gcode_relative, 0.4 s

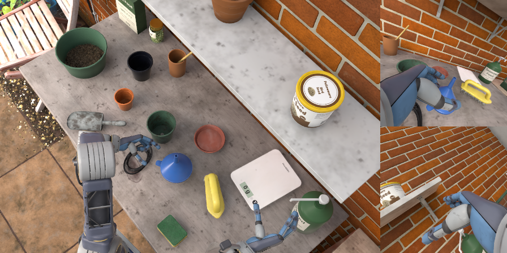R 579 -194 422, 88 47 10, 44 -87 23, 81, tips 13 -10 103, 18 89 104, 3 90 105, -11 90 102. L 541 255 137, 11 -93 -34, -99 -13 2, 41, tips 13 -2 105, 12 -76 106, 5 -37 62, -8 -33 55. Camera 183 -234 1528, 34 30 -89, 69 -73 2

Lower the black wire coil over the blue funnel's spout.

T1 G91 G1 X0.0 Y0.2 Z0.0
T2 G91 G1 X-38.5 Y41.8 Z-26.3 A15.1 B1.8 C3.6 S41.0
